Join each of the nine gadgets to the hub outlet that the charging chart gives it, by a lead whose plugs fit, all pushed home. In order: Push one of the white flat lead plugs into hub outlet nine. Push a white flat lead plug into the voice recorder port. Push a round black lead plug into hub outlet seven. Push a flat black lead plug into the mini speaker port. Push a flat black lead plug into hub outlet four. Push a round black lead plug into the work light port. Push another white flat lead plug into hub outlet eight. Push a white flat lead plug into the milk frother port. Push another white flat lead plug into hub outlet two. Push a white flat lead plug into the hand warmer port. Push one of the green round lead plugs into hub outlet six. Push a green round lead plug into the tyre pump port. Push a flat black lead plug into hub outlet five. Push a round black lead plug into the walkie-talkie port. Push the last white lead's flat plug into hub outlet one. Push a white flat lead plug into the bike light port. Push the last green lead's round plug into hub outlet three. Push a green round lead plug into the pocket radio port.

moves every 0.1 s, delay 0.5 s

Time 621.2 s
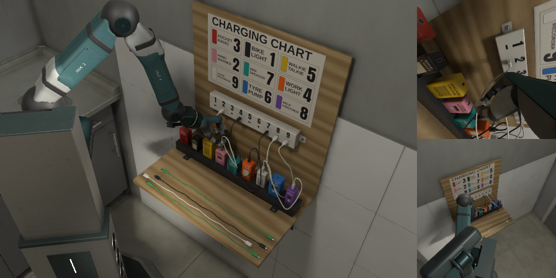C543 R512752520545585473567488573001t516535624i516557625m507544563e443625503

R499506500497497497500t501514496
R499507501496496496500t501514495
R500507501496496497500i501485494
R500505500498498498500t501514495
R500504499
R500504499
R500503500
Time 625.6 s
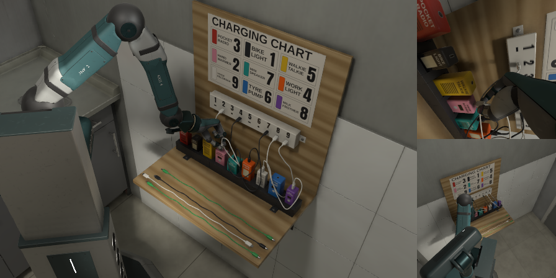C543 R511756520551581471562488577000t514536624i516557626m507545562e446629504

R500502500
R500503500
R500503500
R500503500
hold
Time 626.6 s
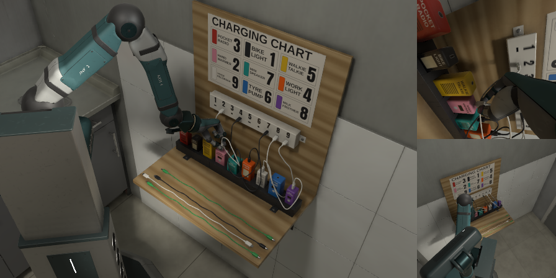C543 R511756520551581471562488577000t514536624i516558626m507545562e446629504

Rt504522491i505476489
R500504499
R499505499
hold
R499505499
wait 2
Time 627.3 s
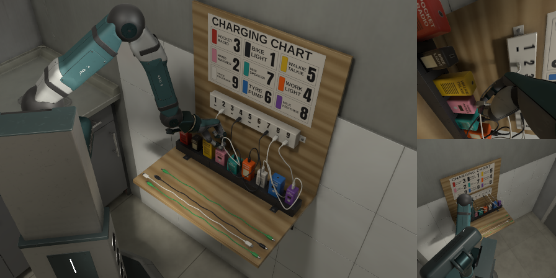C543 R512756520551581471562488577000t513536624i517558626m507545562e446630504

hold
hold
hold
R499504500t505522491i505475489
hold
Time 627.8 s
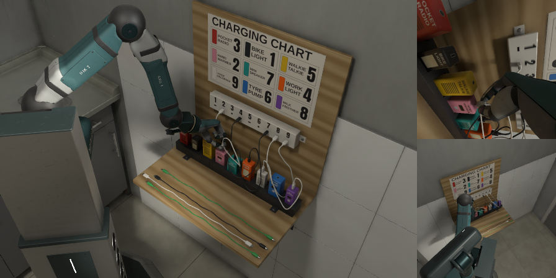C543 R512756520551581471562488577000t513537623i516558626m507545562e446630504

R499505500
Ri505474488
R499505500
hold
R499505499
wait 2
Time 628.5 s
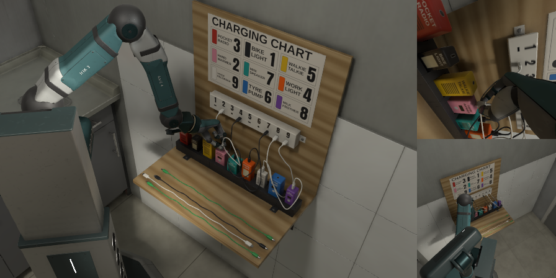C543 R512756520551581471562488577000t512537623i516558626m507545562e446630504

hold
hold
R499503499t506519493i504477490
R499501499t506517494i504478491
R499499499t506516495i503480492
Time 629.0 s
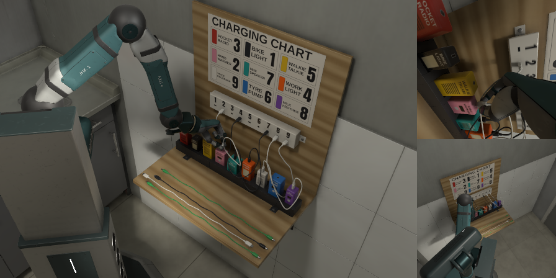C543 R512757520551581471562488577000t511538623i516558626m507545562e447630504

R499497499t505515495i503481493
R500496500t505515495i503482493
R500496500
Rt504515495
hold
hold
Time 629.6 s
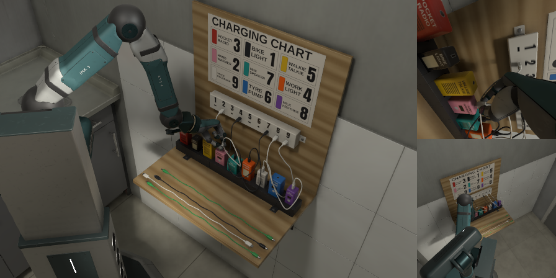C543 R511756520551581471562488577000t512537623i516558626m507545562e446630504

Rt503515495i503483494
hold
hold
R500495500
R500491500
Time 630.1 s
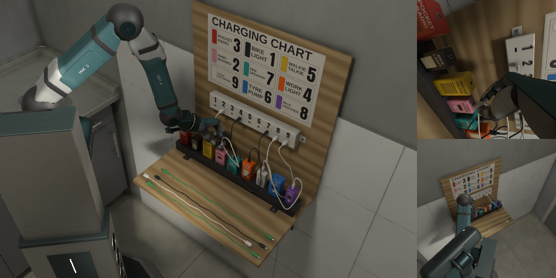C543 R511755520551581471562489577000t513536624i516557626m507545562e445629504

R500493500
R500497500
hold
hold
R500500498 B501500501
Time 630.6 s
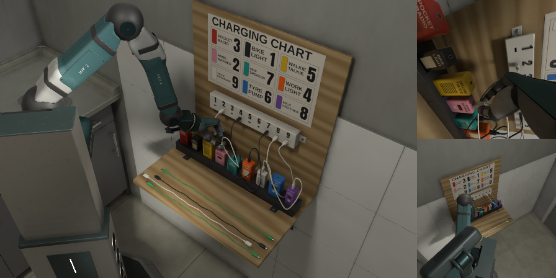C543 R511754520551581471562489577000t513536624i516557626m507545562e445628504

R501500496 B503500502
R501500496499501500500 B505500503
R500500497 B505500504
hold
R500499499500500500500
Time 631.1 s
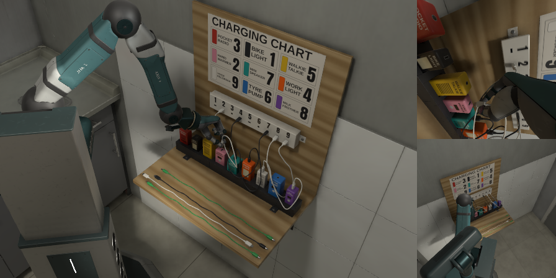C543 R511752520551581471562489577000t513536624i516557626m507545562e444627503

R501499498
R501500498500501500500
R501500498
R501500498
hold
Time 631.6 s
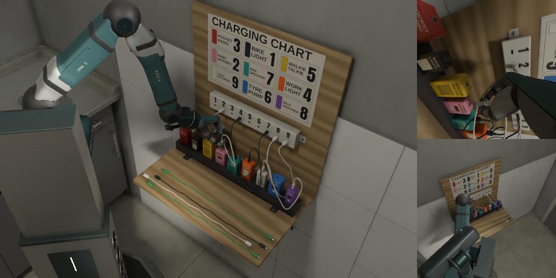C543 R511752521551581470562489577000t513536624i516557626m507545562e443627505

hold
hold
hold
R499500500504502499500
R499500499507505497500
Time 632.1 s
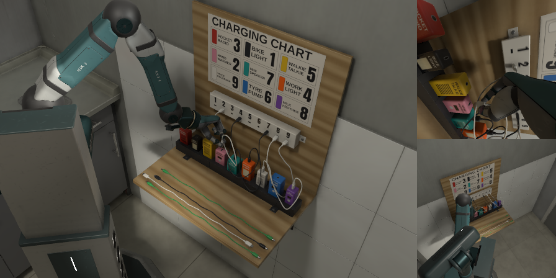C543 R511752520551581470563489577000t513536624i516557626m507545562e443627504

R499501498509506496500
R499501499508505497500
R499501499505503498500
hold
hold
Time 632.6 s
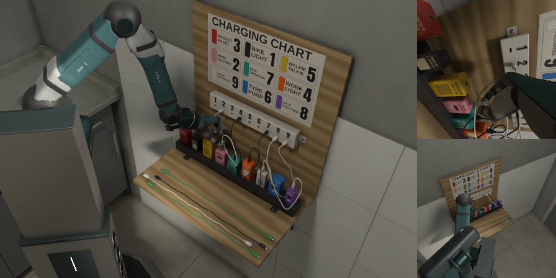C543 R511752520551581472565486575000t513536624i516557626m507545562e444627504

hold
hold
hold
hold
R500492499
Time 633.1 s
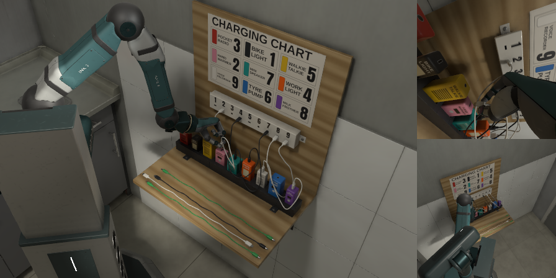C543 R511753520553582476568476569000t513536624i516557626m507545562e446629504

R499485496
R497486490499501500500
R496491484498502500500
R497494481497502499500
R497497481497502499500
R498498488
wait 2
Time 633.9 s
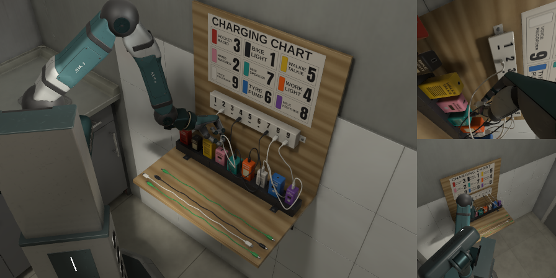C543 R510748517553581475569477569000t513536624i516557626m507545562e443625503

hold
R500500499 B504500503
B515500511
B527501520
B531501527
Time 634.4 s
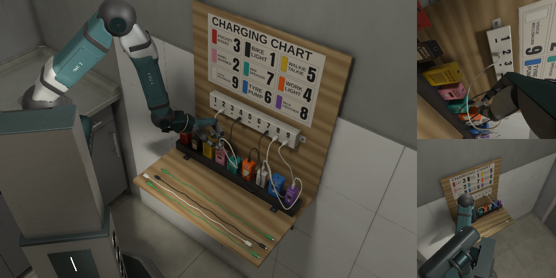C543 R509747511553580471570478568000t513536624i516557626m507545562e441623499

B523501521
hold
hold
hold
hold
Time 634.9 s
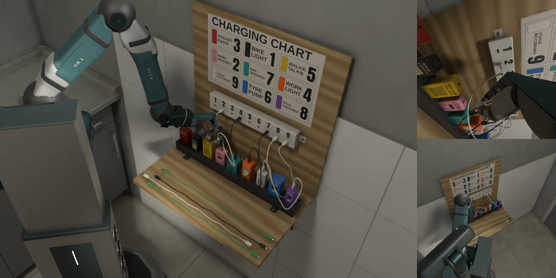C543 R507747522553580473568478570000t513536624i516557626m507545562e440623506

hold
hold
hold
hold
hold
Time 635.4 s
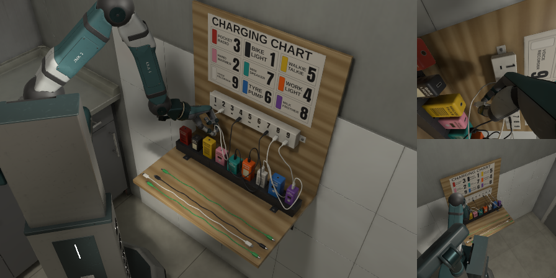C543 R505747529554580474566478572000t513536624i516557626m507545562e438623514

R502501497
R504502494499501499500
R506503491499501498500
R508504489498502498500
R509505487498502498500
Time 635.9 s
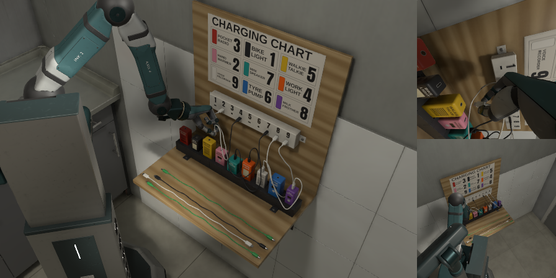C543 R505747529554580474566478572000t513536624i516557626m507545562e438623514

R508505487498502498500
R507507489498501498500
R506509491498501499500
R504509495499501499500
R501508498
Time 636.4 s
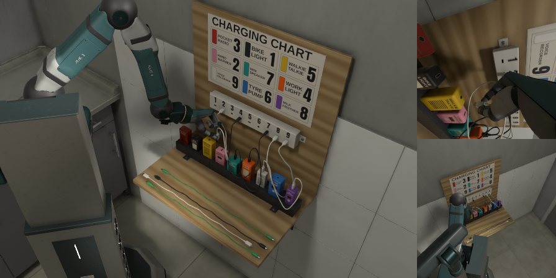C543 R508748525556578471567478571000t513536624i516557626m507545562e440625513

hold
hold
hold
hold
hold
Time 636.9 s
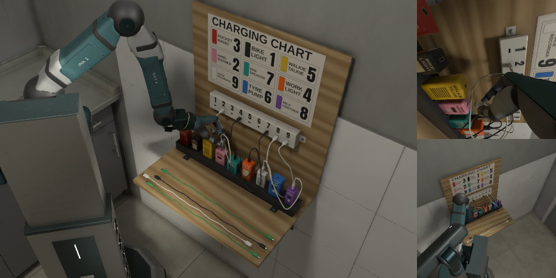C543 R511752521557576468568478570000t513536624i516557626m507545562e445629511

R500500500
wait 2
R500504500501501502500
R501508499501501504500
R501507499501501503500
R501504500
R500503501
R500503501
R500502500
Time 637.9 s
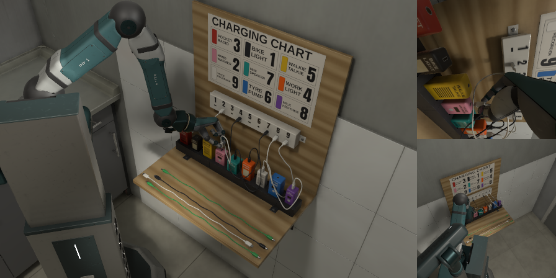C543 R511754520555577469569479569000t513536624i516557626m507545562e446631511

hold
hold
hold
hold
R500500500
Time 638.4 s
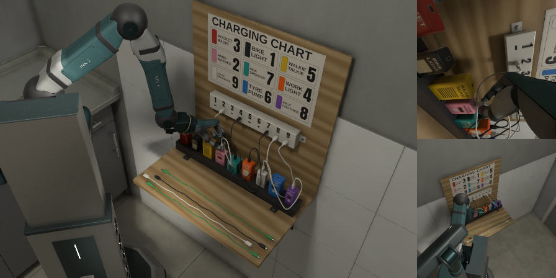C543 R511756520554578469570479569000t513536624i516557626m507545562e447632511

R499498500
hold
R499499500
hold
R500501500
hold
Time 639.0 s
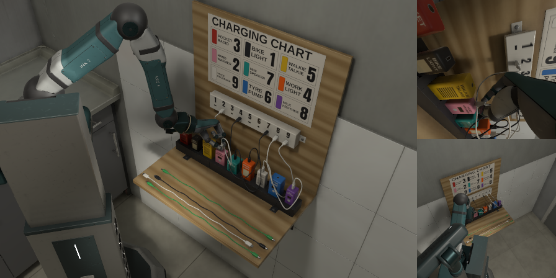C543 R511756520554578469570480569000t513536624i516557626m507545562e447632511

R500502500
R500503500
hold
hold
R499502500t504516495i503482493
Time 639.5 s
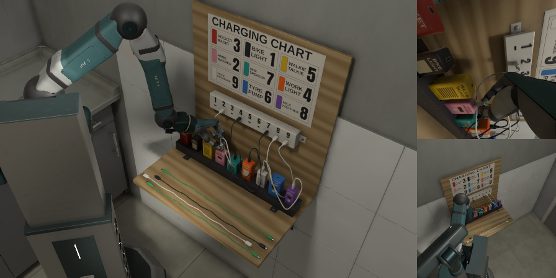C543 R511756520554578469570479569000t513536624i516557626m507545562e446632511

hold
hold
R500502500
hold
hold
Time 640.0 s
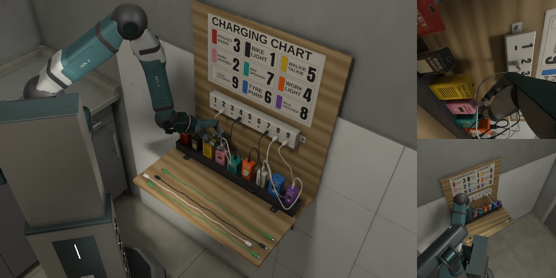C543 R511756520554578469570479569000t513536624i516557626m507545562e447632511

hold
Rt505520493i504478491
R500503500t505521492
Ri504477490
R499504500
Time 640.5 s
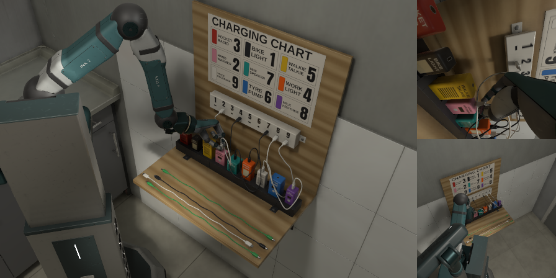C543 R511756520554578469570479569000t513536624i516557626m507545562e447632511

R499505500
hold
hold
Rt508519493
hold
hold
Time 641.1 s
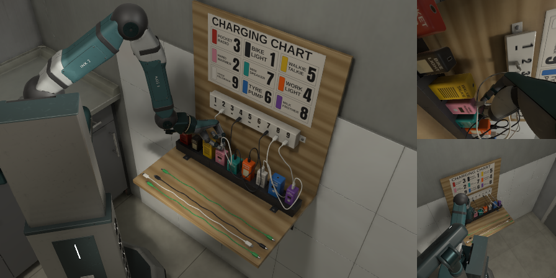C543 R511756520554578469569479569000t512537624i518557626m507545562e447632511

hold
Rt510518494i502478491
R498503499t510517494i502479491
Rt509516495i503480492
R499502498i503481492
Ri503481493
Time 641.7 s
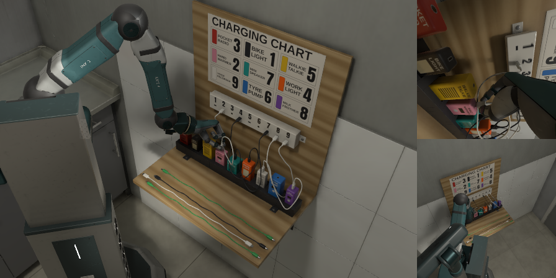C543 R511756520554578469569479569000t511538623i518557626m507545562e447633511

R499503499t505517494
Rt504517494i503482493
hold
hold
Rt503516495
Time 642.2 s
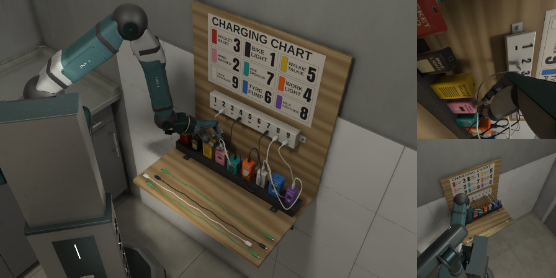C543 R510756520554578469570479569000t515536624i516557626m507545562e447632511

hold
hold
Rt504521492i504477490
Rt504522491i505476489
R500504500
R500505500
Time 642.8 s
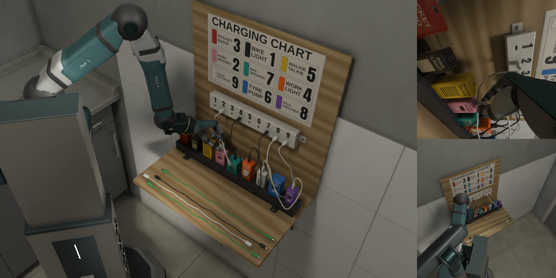C543 R510756520554578469570479569000t515536624i516558626m507545562e447632511

hold
R500505500
hold
hold
hold
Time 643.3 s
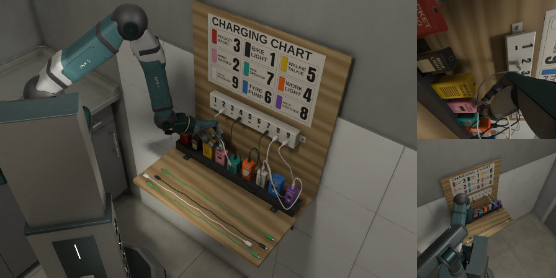C543 R510756520554578469570479569000t515536624i516557626m507545562e447632511

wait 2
R500505500t505527488i506469485
R500506501t505529487i506468484
hold
R500506500t507528487
hold
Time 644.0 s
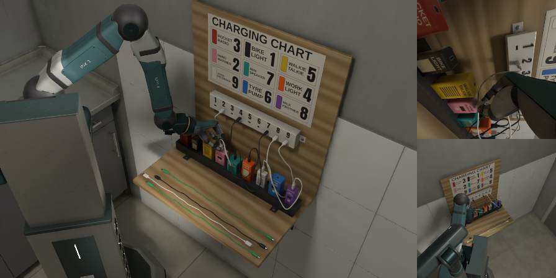C543 R510757520554578469570479569000t514537624i516558626m507545562e447633511

hold
hold
hold
hold
R499506499t510532484i507462478
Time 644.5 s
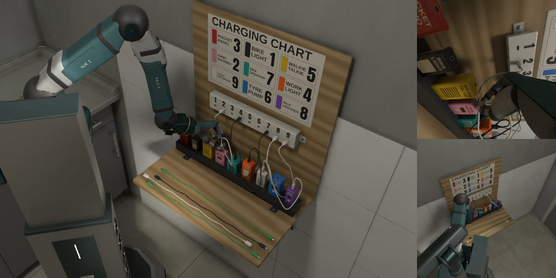C543 R511757520555578469569479569000t511538623i517558626m507545562e448633511

R498506499t511533483i508461477
R498506499
hold
R499506498t512533483
hold
hold
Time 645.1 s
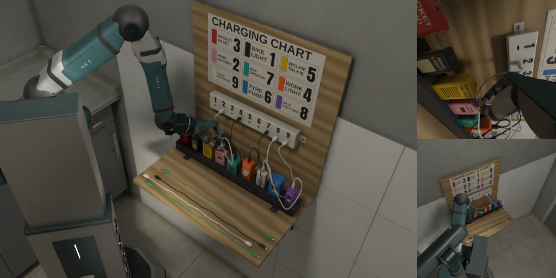C543 R511757520555578469569479569000t511539623i516558626m507545562e448633511

hold
hold
R498505499
R499504499
R499503499
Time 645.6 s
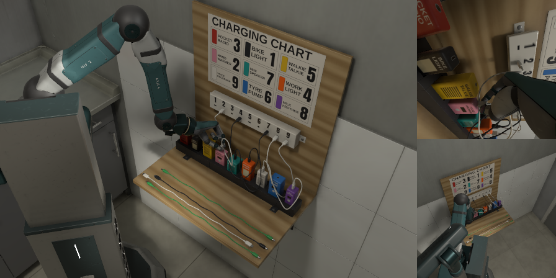C543 R511757520555578469569479569000t511539623i516558626m507545562e448634511

R499502500
R499502500
hold
hold
Rt506518493i504479491
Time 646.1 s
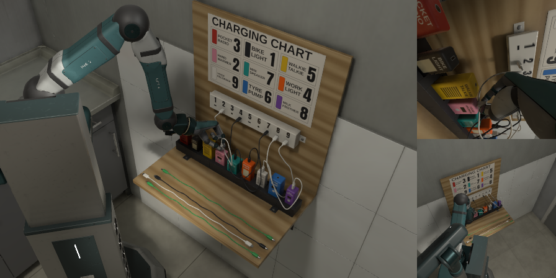C543 R510757520555578469570479569000t511538623i516558626m507545562e448634511

Rt499500500i500499500
Rt500498500i499502500
Rt500496500i498503499
Rt502493500i499505499m500500502
Rt503493501m500497504
Rt503496501i500502500m500500505
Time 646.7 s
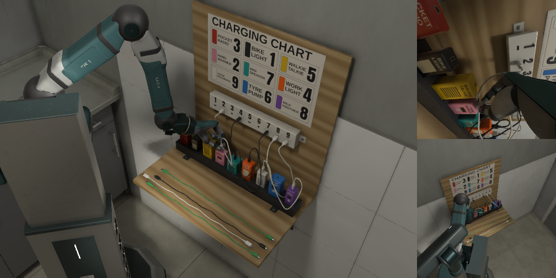C543 R510757520554578469570479569000t512538623i516558626m507545562e447633511

Rt502499501i500499500m500498505
Rm499500506
Rt501501500
R501498500m500501504
R501494500m500500502
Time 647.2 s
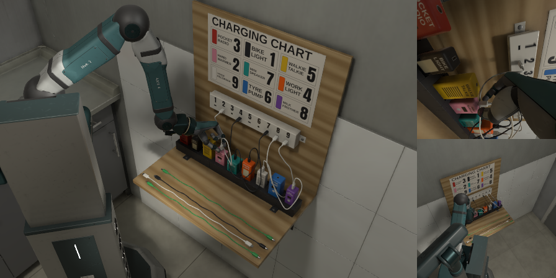C543 R510758520554578469570480569008t513531624i515564626m507544564e448633511

R501492500m500500502
R500492500
R500491500
R501491500
R501493500
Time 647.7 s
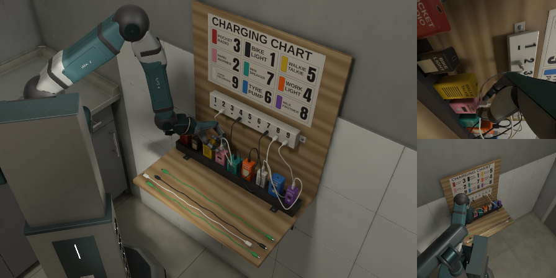C543 R510758520554578469570480569008t515530624i515564626m506543572e447633511

hold
hold
hold
hold
hold
